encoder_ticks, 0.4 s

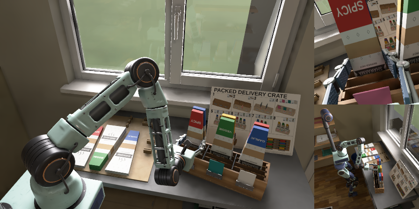R joints 33 61 -32 128 143 96 20, 440 -372 148, 94 -25 -24, -26 -96 -1, 74. Torso joints 383. Base. Camera -342 -384 846, 82 18 -55, 21 -98 -1
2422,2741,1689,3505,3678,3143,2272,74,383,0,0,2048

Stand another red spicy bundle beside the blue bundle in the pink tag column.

2421,2739,1689,3505,3677,3142,2273,97,383,0,0,2048
